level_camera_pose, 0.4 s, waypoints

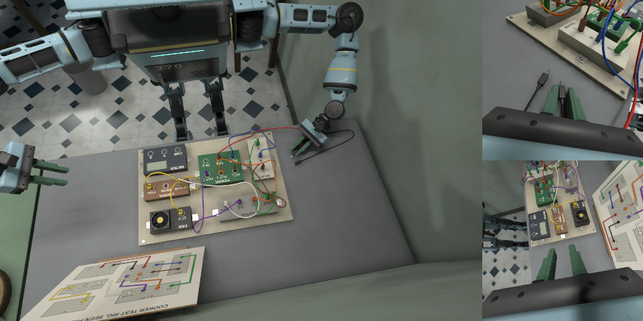R -471 636 235, 57 82 9, 16 0 -99, 25. L 221 916 448, -62 61 -49, -62 1 79, 17. Base. Camera 932, 0 91 40, 100 0 0
R382659309557582509516500401025 L555729362438561451438501579017 B500500500

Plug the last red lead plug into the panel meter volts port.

L556727362439563451438501578000
